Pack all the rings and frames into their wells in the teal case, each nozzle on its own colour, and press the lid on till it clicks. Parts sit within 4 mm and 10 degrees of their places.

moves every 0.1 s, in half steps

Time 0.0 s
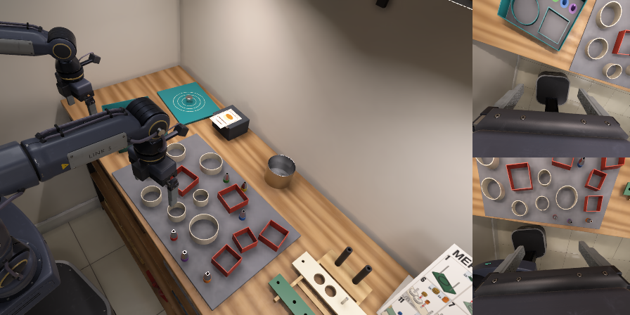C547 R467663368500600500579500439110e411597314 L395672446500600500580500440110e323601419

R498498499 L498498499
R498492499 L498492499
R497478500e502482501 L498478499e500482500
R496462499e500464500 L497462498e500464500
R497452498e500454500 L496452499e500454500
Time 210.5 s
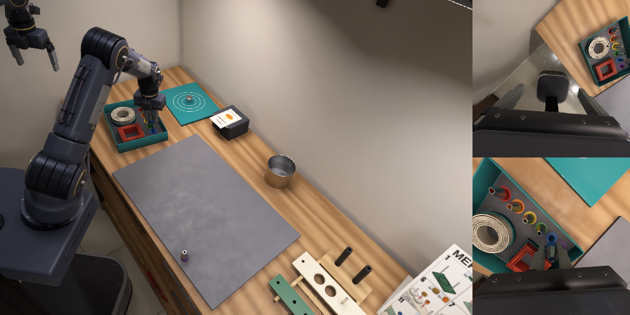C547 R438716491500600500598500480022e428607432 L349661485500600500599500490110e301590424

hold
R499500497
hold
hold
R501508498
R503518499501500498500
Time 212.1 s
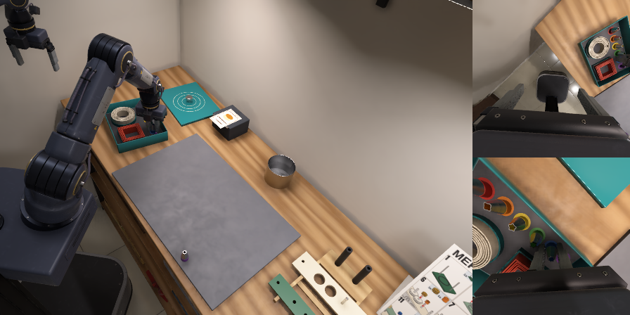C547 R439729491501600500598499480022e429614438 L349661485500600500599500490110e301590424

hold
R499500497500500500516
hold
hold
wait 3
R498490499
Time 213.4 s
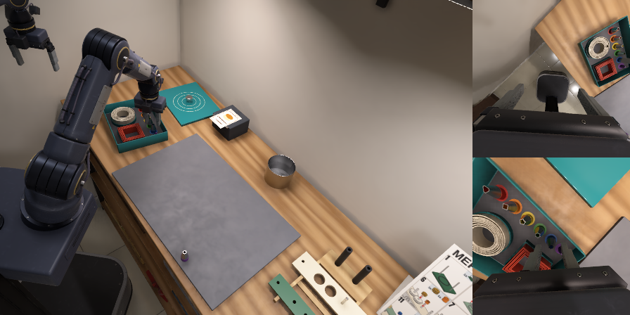C547 R439717490501600500598499480038e429607431 L349661485500600500599500490110e301590424

R528448449500502500500
R544464425500504500500
R554478408500506500500
R556492403499506502500
R557498401499506502500
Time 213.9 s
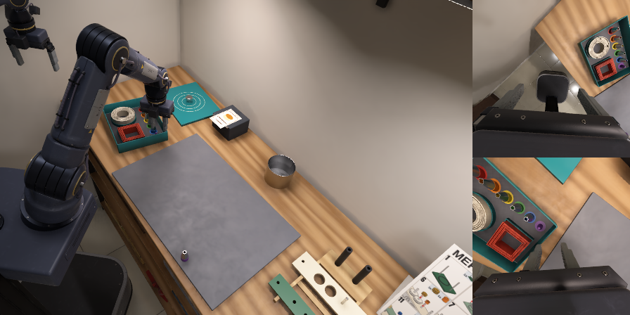C547 R451709471500600501597500477038e434597415 L349661485500600500599500490110e301590424

R555498404500506500500
R554498404500506500500
R554498402498506499500
R555498400498506499500
R556498403500506500500
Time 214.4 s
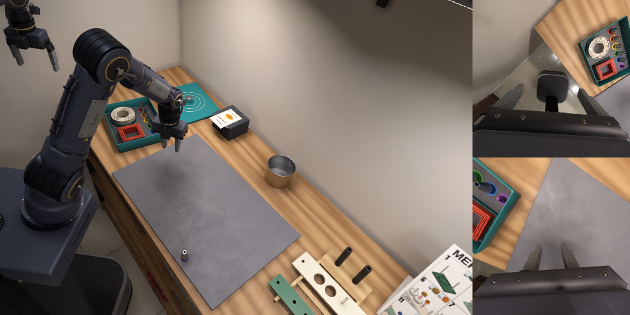C547 R465709446500600500596500472038e439592400 L349661485500600500599500490110e301590424

R556498403500506500500
R555498400500506500500
R553498401500506500500
R550500397498506499500
R545498398498506499500
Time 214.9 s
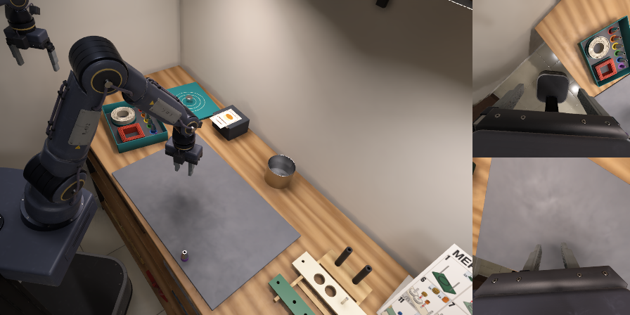C547 R480709420500600501594500467038e440590388 L349661485500600500599500490110e301590424

R540498395500506500500
R535498391500506500500
R529498390500506500500
R521498388500506500500
R512498389498506499500
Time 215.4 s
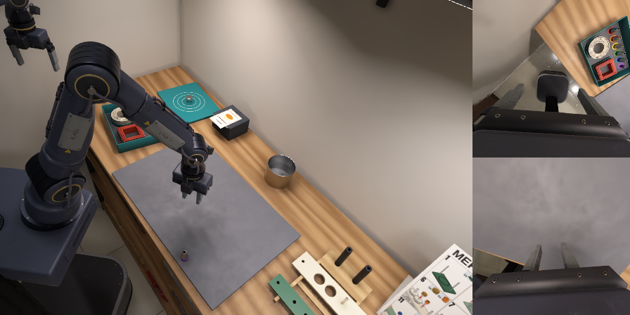C547 R488709392499600501592501461038e440589381 L349661485500600500599500490110e301590424

R502500386498506499500
R495500387500506500500
R490502389500506500500
R490508398
R491516414500504500500
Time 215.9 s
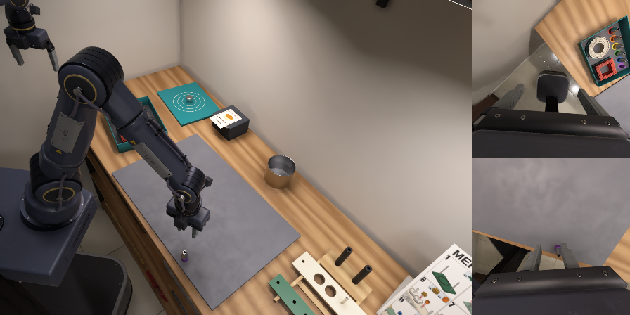C547 R487710363499600501590501457038e441590377 L349661485500600500599500490110e301590424

R492522437
R495526458
R497524479
R497518492
R496512498
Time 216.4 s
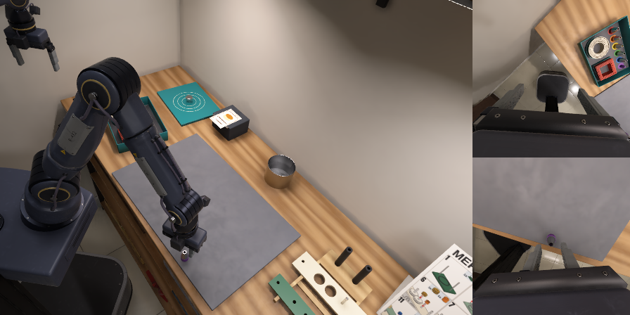C547 R487716354499600501590501456038e448594378 L349661485500600500599500490110e301590424

R498506499
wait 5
R496498498
hold
R496498498
hold
hold
R498508499498500499500
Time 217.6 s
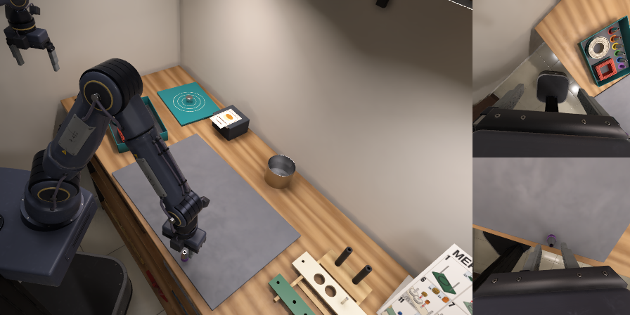C547 R486717354499600501590501456038e449594378 L349661485500600500599500490110e301590424

R497520501
R497532501
R498538499501500498500
R498536499
R496528498
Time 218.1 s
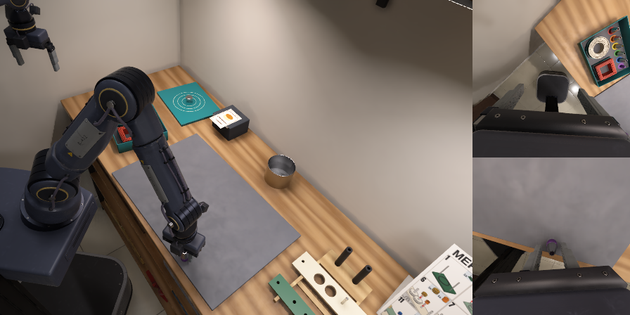C547 R486725354500600500590500456038e455599378 L349661485500600500599500490110e301590424

R498518499
R499510497
R498504499
R498500499
hold
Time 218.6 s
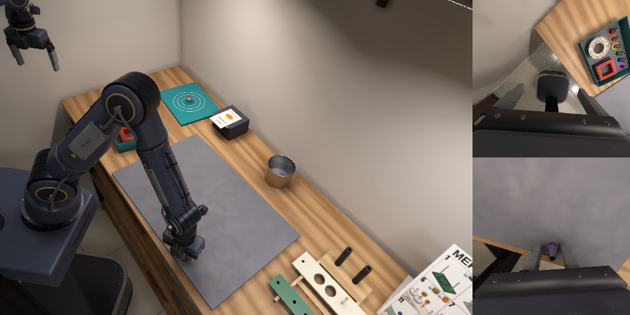C547 R486728354500600500590500456038e457601378 L349661485500600500599500490110e301590424

hold
R497498497500500500481
hold
hold
R498498499
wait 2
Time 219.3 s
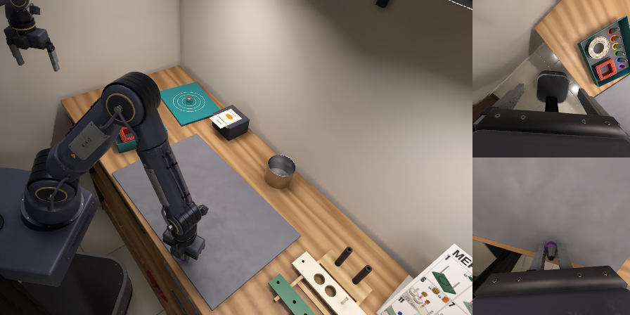C547 R486728354500600500590500456022e457601378 L349661485500600500599500490110e301590424

R498490499
R498476499
R498454499
R498432499
R499426511500498500500
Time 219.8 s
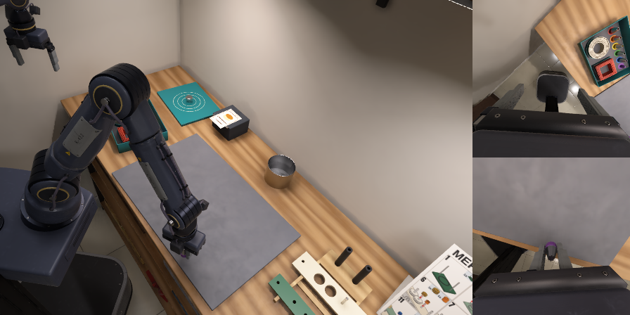C547 R486720354500600500590500456022e451595378 L349661485500600500599500490110e301590424

R502432529
R506452558500494500500
R511468586500488500500
R509482604500486500500
R508492612500486500500
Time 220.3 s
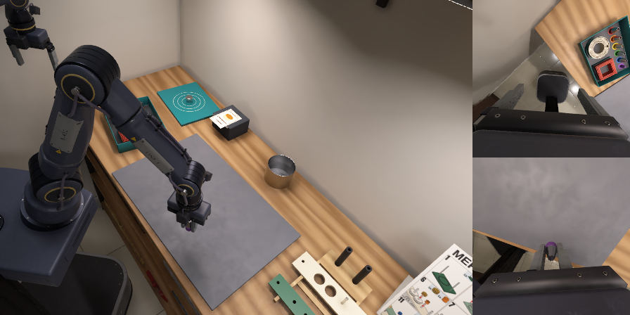C547 R489708372501600500593499463022e439589377 L349661485500600500599500490110e301590424

R501498613500486500500
R492498611502484501500
R483498609502484501500
R474498609500486500500
R465498609500486500500
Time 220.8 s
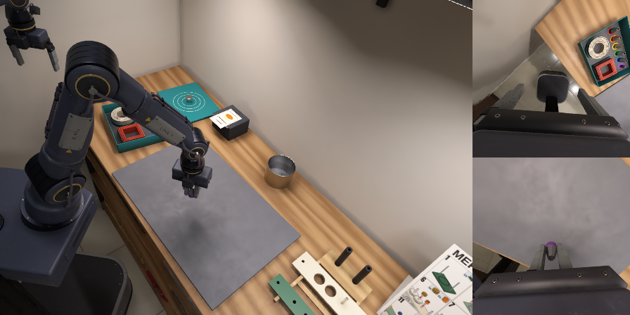C547 R487708401500600499597500476022e440589382 L349661485500600500599500490110e301590424

R460498605503486499500
R453498602503484499500
R447498599500484500500
R444498597500486500500
R442498597500486500500
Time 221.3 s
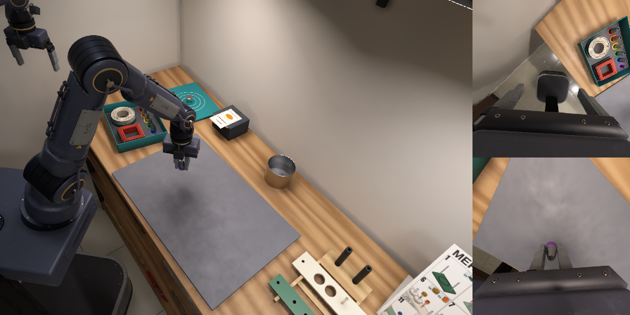C547 R475708429500600499599500489022e440590390 L349661485500600500599500490110e301590424

R440498596502484501500
R439498597502484501500
R440498596502486501500
R440498596500486500500
R438498595500484500500
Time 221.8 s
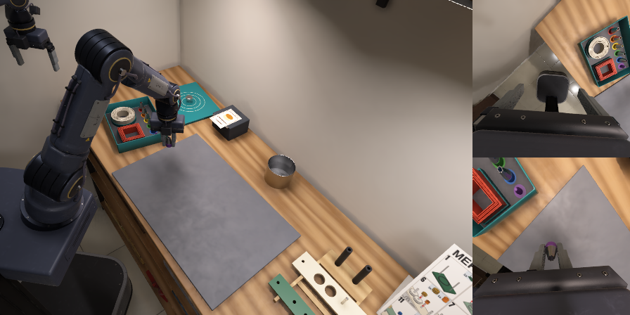C547 R460708455500600499600500502022e439594403 L349661485500600500599500490110e301590424

R438500595502484501500
R443504590503486499500e479522565
R446510587501488498500e477526569
R456516570500490500500e481528560
R467526551
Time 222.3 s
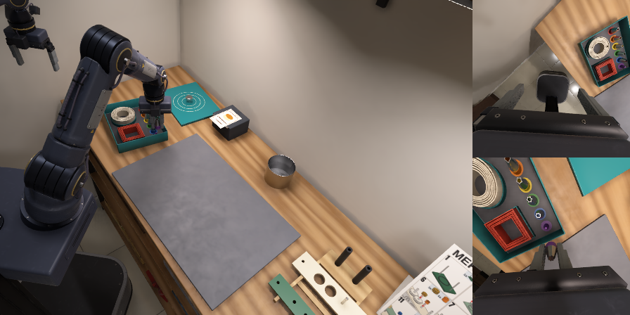C547 R446710478501600499599500515022e434600420 L349661485500600500599500490110e301589424

R479528532
R489524515
R496518505
R498512499
R499506497
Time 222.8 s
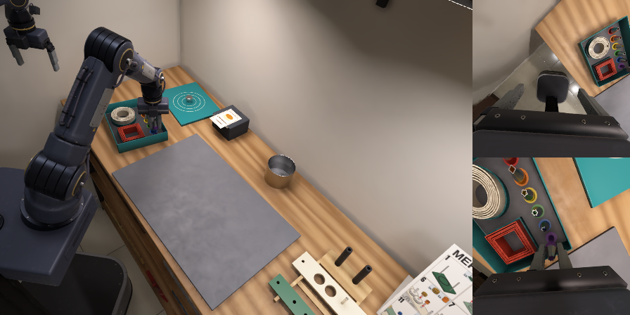C547 R443716483500600500599500515022e433604426 L349661485500600500599500490110e301590424

hold
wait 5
R501498498
hold
hold
hold
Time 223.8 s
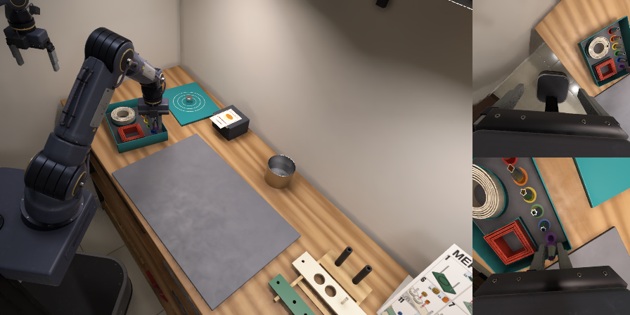C547 R443717482500600500599500515022e433604426 L349661485500600500599500490110e301590424

R497512497
R497524497
R497532497
R498534499503500499500
R499536497
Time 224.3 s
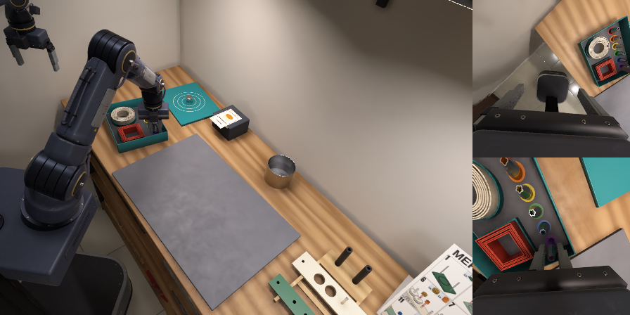C547 R443723482500600500599500515022e434607429 L349661485500600500599500490110e301590424

R499534497
R498526499
R498518499
hold
hold
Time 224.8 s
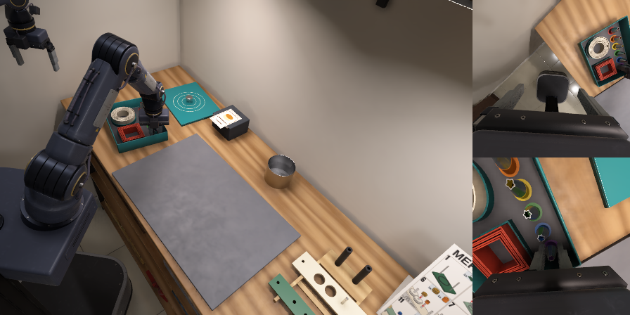C547 R443730482501600501599499515022e434610432 L349661485500600500599500490110e301590424

hold
R499498497500500500515
hold
hold
hold
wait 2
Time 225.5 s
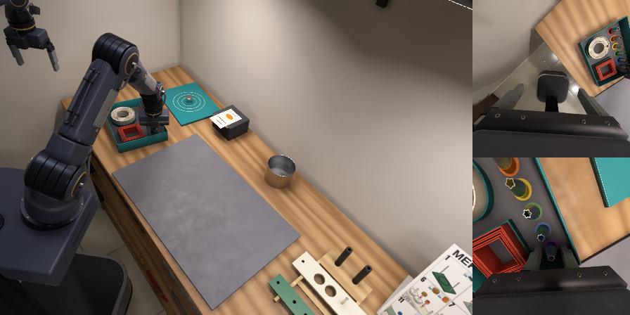C547 R443730482500600501599499515037e434610432 L349661485500600500599500490110e301590424

R498490499
R498476499
R499454497
R499434497
R503424508502502501500
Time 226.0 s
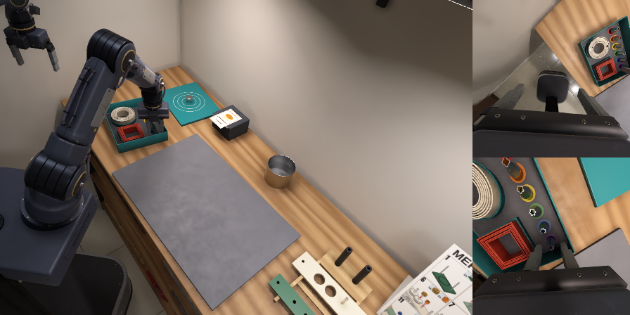C547 R443719482500600501599499515037e434606428 L349661485500600500599500490110e301590424

R509432528506508501500
R521448554511518501500
R533464581515526500500
R542478599520530500500
R543490606522532501500
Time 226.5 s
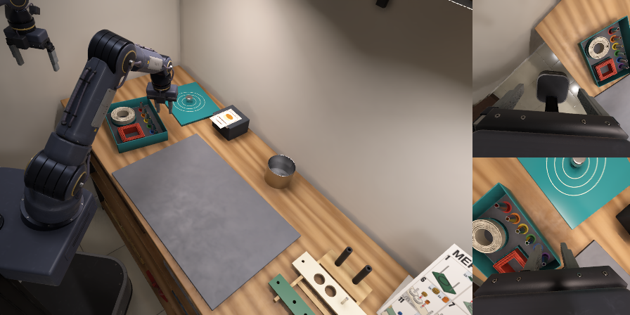C547 R451709501501599513600499495037e434607428 L349661485500600500599500490110e301590424

R543496606522532499500
R545498607521532497500
R545498607522532495500
R546498605523532493500
R545500603521530492500
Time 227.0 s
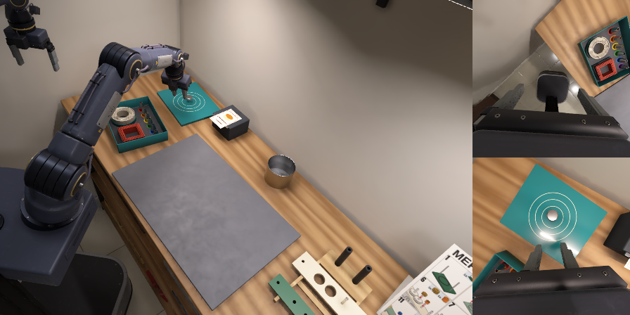C547 R464708529511595530594500467037e433621441 L349661485500600500599500490110e301589424

R543506597519528491500
R536514579516524494500
R526522558511516494500
R516524536508510497500
R508524517
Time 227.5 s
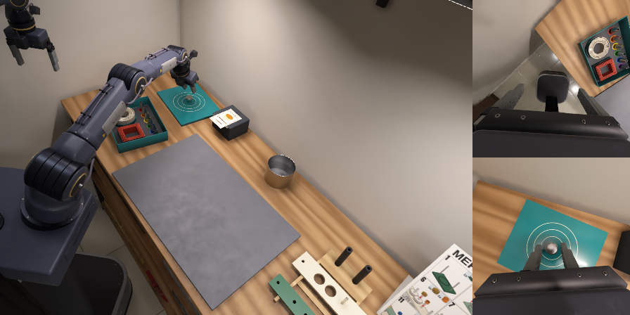C547 R471713546520591536588500452037e432643452 L349661485500600500599500490110e301589424

R502516505
R498512499
R499506497501500498500
hold
hold
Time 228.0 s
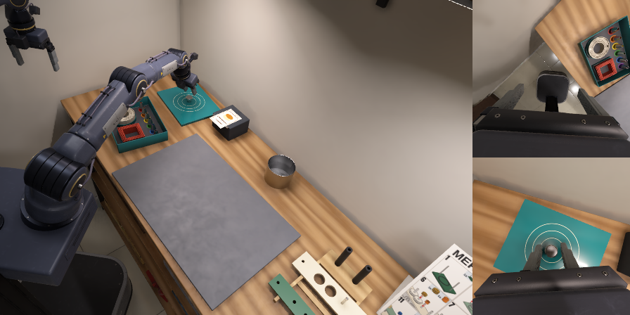C547 R472716546520591537588500452037e432646453 L349661485500600500599500490110e301589424

hold
R497496497500500500508
hold
hold
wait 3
R497504497
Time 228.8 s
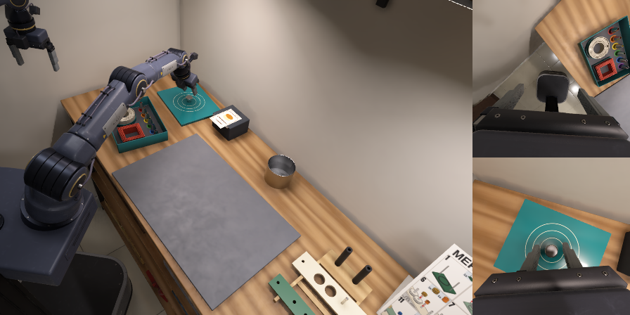C547 R471716546520591537588500452045e432646453 L349661485500600500599500490110e301589424

R498512495
R496524494
R498534495
R497538497
R499532497
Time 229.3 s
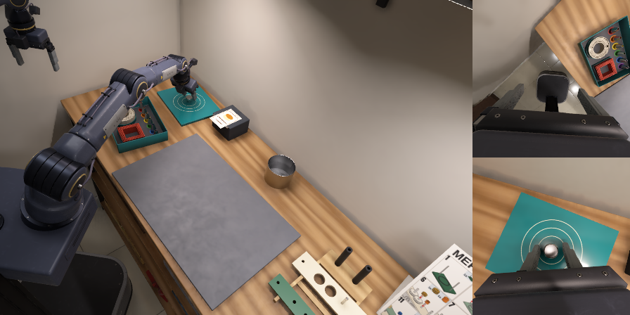C547 R471723546520591537588500452045e432649453 L349661485500600500599500490110e301589424

R499522497
R499514497
R499506497
hold
R497498497
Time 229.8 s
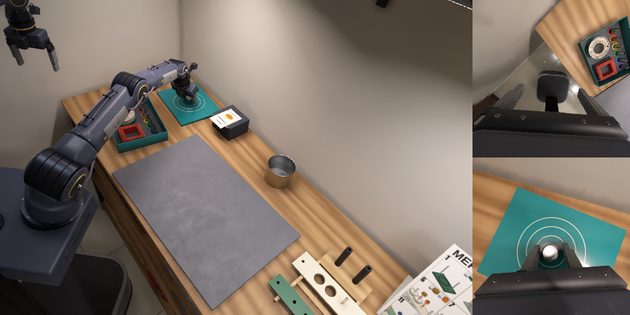C547 R471727546520591537588500452045e433651454 L349661485500600500599500490110e301589424

hold
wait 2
R498498499502500501460
R499498497502500501460
R499498497500500500460
hold
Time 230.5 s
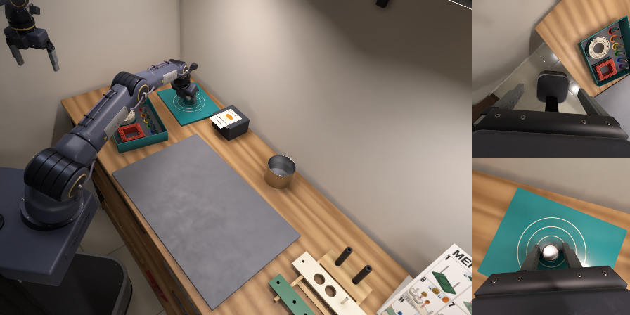C547 R471727546520591537588500452039e433651454 L349661485500600500599500490110e301589424

hold
R497498497501500498468
R497496497
R497484497
R499466497
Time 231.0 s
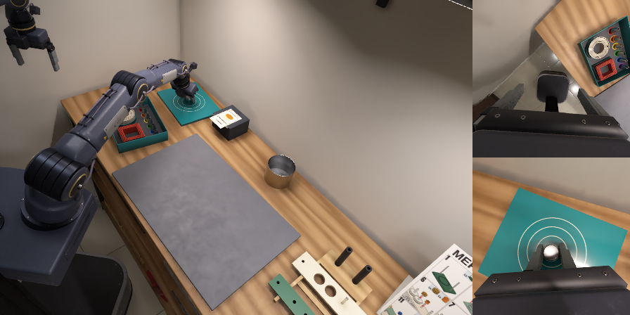C547 R471726546520591537588500452031e433650454 L349661485500600500599500490110e301589424

R499438497
R498418495
R488412488
R477418478
R457432460500502500500
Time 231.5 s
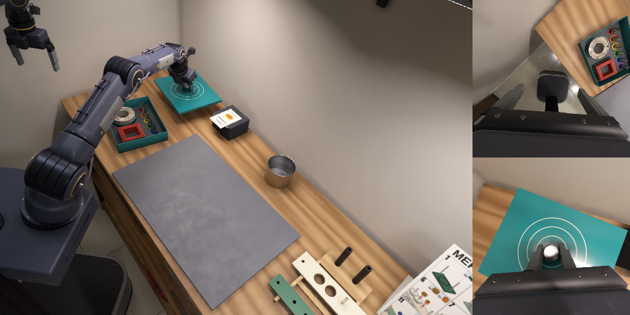C547 R468707543521590537588500452031e431636450 L349661485500600500599500490110e301589424

R439444441
R425460428500504500500
R421470424
R421482423497504501500
R421490424
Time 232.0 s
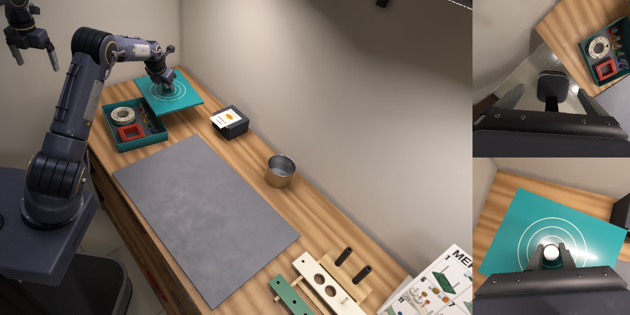C547 R449699525522591537586500449031e420610437 L349661485500600500599500490110e301589424

R421498424500504500500
R419504423
R419510423498504499500
R422516426
R430524432
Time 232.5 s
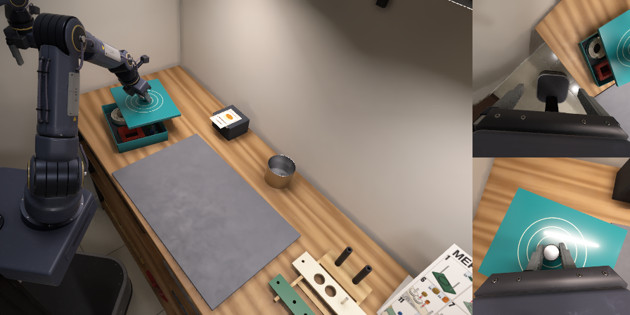C547 R428702506523590536585500447031e406598427 L349661485500600500599500490110e301590424

R439530441500502500500
R455534455
R468534470
R484528482
R493520492
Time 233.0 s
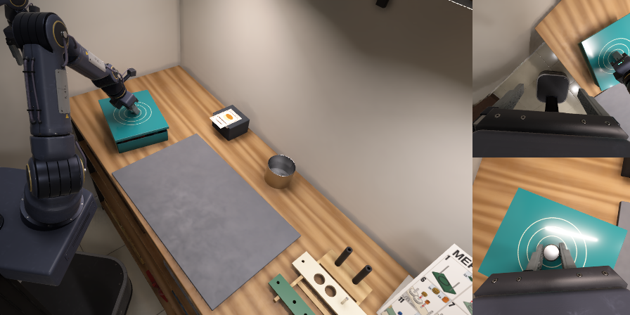C547 R420711498523590536584500446031e395598426 L349661485500600500599500490110e301590424

R497512497
R499506497
R499502497
hold
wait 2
R501500498500502500500
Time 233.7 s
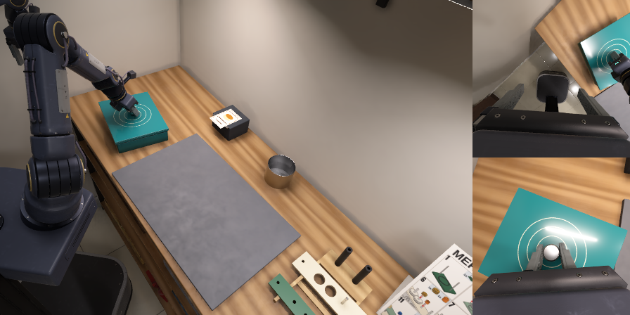C547 R419713498523591536584500446031e395599428 L349661485500600500599500490110e301590424

R501506498
R501510498502502501500
R499510497
R499508497500500500500
R498508499
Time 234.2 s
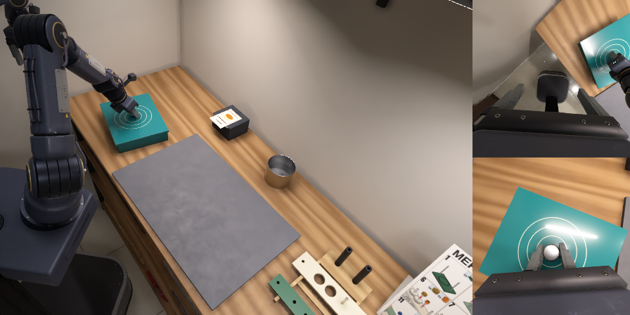C547 R419715497524590536584499445031e393600429 L349661485500600500599500490110e301590424

R498506499
hold
hold
hold
R499506497
R499514497
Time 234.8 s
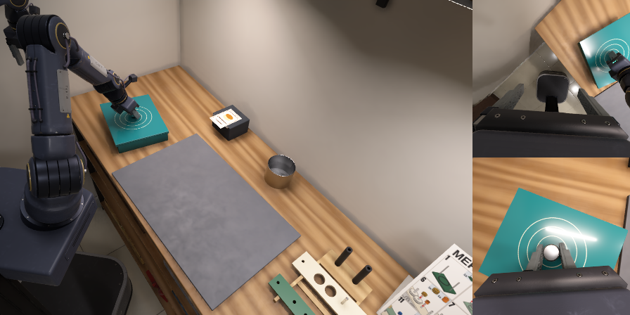C547 R420716498523591536584501445031e394601430 L349661485500600500599500490110e301590424

R499520497
R499528497
hold
R497526497
R497516497
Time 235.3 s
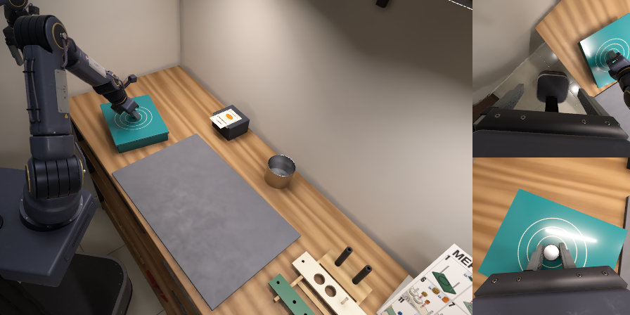C547 R420716498524590537583501445031e393601431 L349661485500600500599500490110e301590425

R497508497
R497502497
R497496497
hold
hold
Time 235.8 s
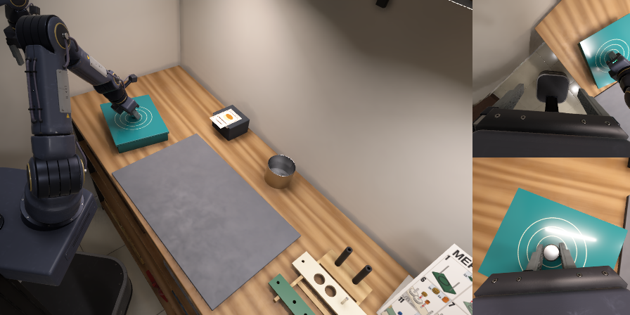C547 R420717498523590536583500445031e394601430 L349661485500600500599500490110e301590424

R497498496500500500539
hold
hold
hold
hold
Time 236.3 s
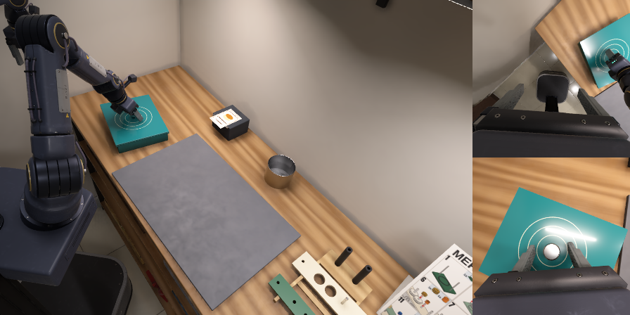C547 R419716498523590536583500445070e394601430 L349661485500600500599500490110e301590424

hold
R500496500
R500484500
R499470497
R500448496
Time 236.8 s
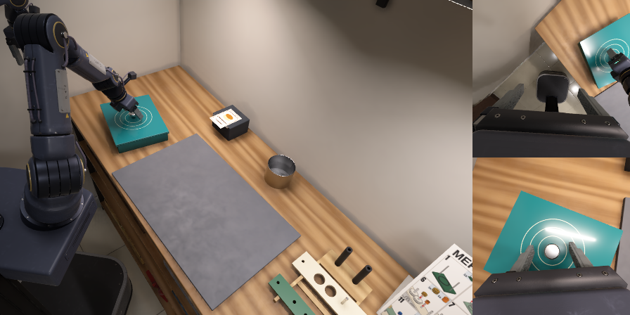C547 R419712498523590536584500445070e394599428 L349661485500600500599500490110e301590424

R500428496
R499416484
R496414470
R494426451
R495438440
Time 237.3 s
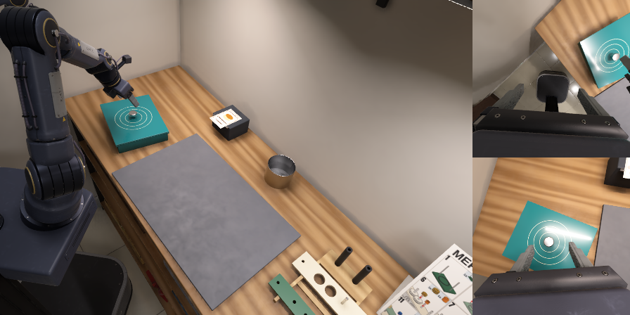C547 R419692490523590536584501445070e398589412 L349661485500600500599500490110e301590424

R494460442
R494474451
R495484464
R498488475
R498494486
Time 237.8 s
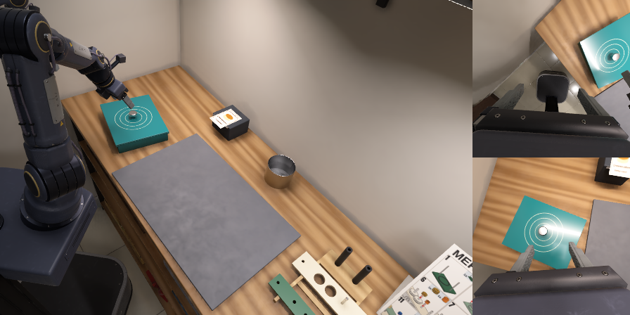C547 R417686481523590536584501445070e401584399 L349661485500600500599500490110e301590424

hold
hold
hold
hold
hold
